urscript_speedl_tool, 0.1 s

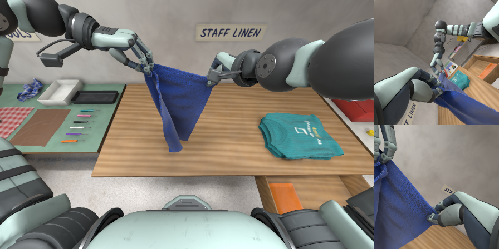R 65 228 311, -35 90 27, 0 -29 96, 0, tips 13 32 106, 18 43 106, 8 44 107, -10 38 102. L -108 190 301, 47 88 0, -88 47 0, 0, tips 11 -40 102, 18 -47 106, 3 -49 106, -11 -42 102. Base. Head 0 55. Camera 1518, 0 82 57, 100 0 0

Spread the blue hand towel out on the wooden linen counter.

speedl(in_tool([-0.010, -0.003, -0.054, -0.07, -0.36, -0.11]), a=5) # right
rq_move(255) # right
set_thumb([0.000, 0.000, 0.000]) # right
set_index([0.000, 0.000, 0.000]) # right
set_middle([0.000, 0.000, 0.000]) # right
set_ring([0.000, 0.000, 0.000]) # right
speedl(in_tool([-0.004, 0.027, 0.014, -0.11, -0.14, -0.21]), a=5) # left
rq_move(255) # left
set_thumb([0.000, 0.000, 0.000]) # left
set_index([0.000, 0.000, 0.000]) # left
set_middle([0.000, 0.000, 0.000]) # left
set_ring([0.000, 0.000, 0.000]) # left
set_base([0.000, 0.000, 0.00])
set_head([0.00, 0.00])
